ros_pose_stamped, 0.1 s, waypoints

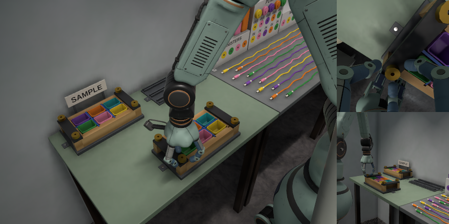R 286 199 860, 0 0 -100, 12 -99 0, 43, tips 0 -29 147, 26 15 146, -25 15 146. Base. Camera -93 534 1496, 59 -46 -67, -65 -76 -5
pose: {position: {x: 0.2858, y: 0.1989, z: 0.8601}, orientation: {x: 0.998, y: 0.062, z: 0.001, w: 0.002}}
gripper: {position: 0.0431}
thumb: {thumb_x: 0.0000, thumb_y: -0.0295, thumb_z: 0.1466}
index: {index_x: 0.0261, index_y: 0.0149, index_z: 0.1461}
middle: {middle_x: -0.0251, middle_y: 0.0147, middle_z: 0.1462}
base: {forward: 0.0000, left: 0.0000, turn_left: 0.000}

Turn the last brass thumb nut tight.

pose: {position: {x: 0.2858, y: 0.1993, z: 0.8609}, orientation: {x: 0.998, y: 0.060, z: 0.001, w: 0.002}}
gripper: {position: 0.0275}
thumb: {thumb_x: 0.0000, thumb_y: -0.0194, thumb_z: 0.1466}
index: {index_x: 0.0212, index_y: 0.0117, index_z: 0.1461}
middle: {middle_x: -0.0183, middle_y: 0.0110, middle_z: 0.1462}
base: {forward: 0.0000, left: 0.0002, turn_left: 0.000}
